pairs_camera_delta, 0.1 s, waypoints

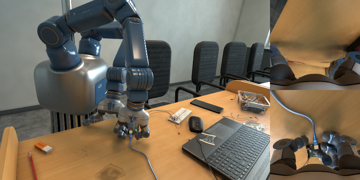R -14 163 592, -13 91 39, -98 -18 10, 28, tips 0 -26 108, 15 24 109, -15 25 109. L -108 151 649, -15 98 -13, 99 14 -3, 115, tips 0 91 100, 15 -91 103, -15 -91 103. Camera 386, 6 -94 -35

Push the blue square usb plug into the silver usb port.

R: position x=+0 y=-19 z=-9 rotation rx=+0.5 ry=-0.3 rz=-0.2 grip=+1 thumb thumb_x=+0 thumb_y=-2 thumb_z=+0 index index_x=+0 index_y=+2 index_z=+0 middle middle_x=+0 middle_y=+2 middle_z=+0 | L: position x=+0 y=-11 z=-3 rotation rx=+0.3 ry=-0.4 rz=+1.3 thumb thumb_x=+0 thumb_y=-3 thumb_z=+3 index index_x=+0 index_y=-1 index_z=+0 middle middle_x=+0 middle_y=-1 middle_z=+0
